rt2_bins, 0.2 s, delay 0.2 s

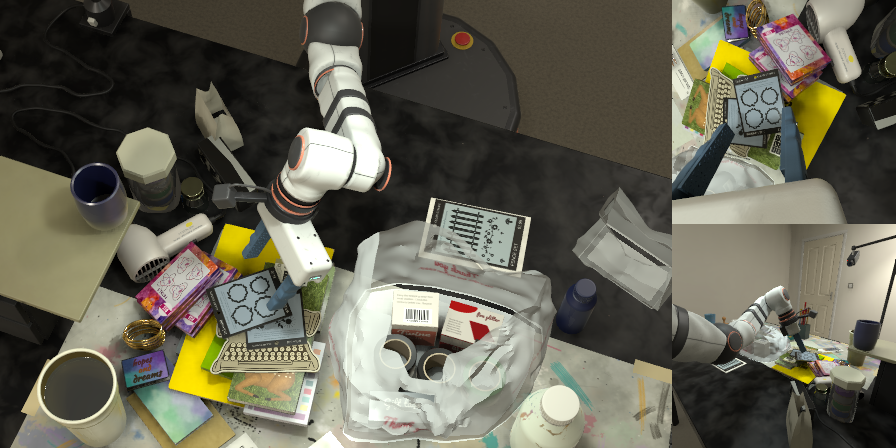R 495 -502 104, 0 -48 -88, -100 0 0, 72. Camera 1142 -667 1469, -42 19 -89, 42 91 -1

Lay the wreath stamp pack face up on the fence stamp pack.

0 128 127 118 129 128 127 24
